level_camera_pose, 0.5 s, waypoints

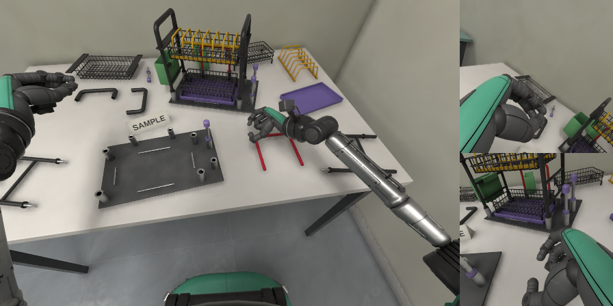R 59 439 416, -72 69 3, 1 -4 100, 18, tips 17 22 107, 17 67 108, 6 44 74, -9 40 66, -21 39 59. L -321 234 344, 39 38 84, 86 19 -48, 0, tips 16 -45 121, 24 -54 125, 6 -52 124, -9 -40 58, -21 -37 54. Base. Head -3 45. Camera 504, 1 80 60, 100 -1 0
R515610354428569503501496600018t500500500i500500500m500500500r500500500l500500500 L420559336539538584586519452000t500500500i500500500m500500500r500500500l500500500 B500500500 E500500

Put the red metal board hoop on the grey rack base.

R526612358458591501494496600009t500505499i500496499r499500500 Lt500497499i500501500m500502499
